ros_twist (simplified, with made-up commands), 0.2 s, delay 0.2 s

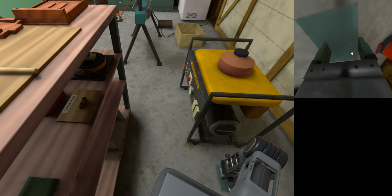R 446 -180 46, 18 -41 -89, 34 -83 45, 76. Base. Head 28 48. Camera 9 204 1042, 59 31 -74, 47 -88 0

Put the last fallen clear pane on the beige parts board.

twist: {linear: {x: -0.018, y: 0.034, z: 0.031}, angular: {x: -0.62, y: -0.28, z: 0.00}}
gripper: {position: 0.074}
cmd_vel: {linear: {x: 0.000, y: 0.000}, angular: {z: 0.00}}
head: {pan: 0.00, tilt: 0.00}
